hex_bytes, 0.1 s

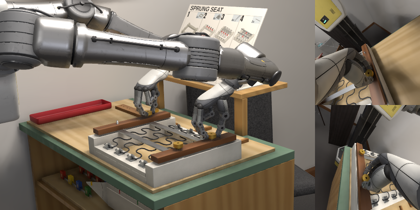R 130 481 1425, 0 100 0, -100 0 -8, 19, tips 16 32 134, 26 68 135, 6 66 135, -11 46 60. L -56 482 1685, 1 100 -1, 75 0 66, 19, tips 15 -32 134, 26 -67 135, 7 -66 135, -11 -47 60. Base. Camera 592, -1 26 96, 100 5 0

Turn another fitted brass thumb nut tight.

8008008008077FFAA9F6D8008008008008008008008008008008008008008008007FF7FBAA7F7A8008008008008008008008008008008008007FF800803
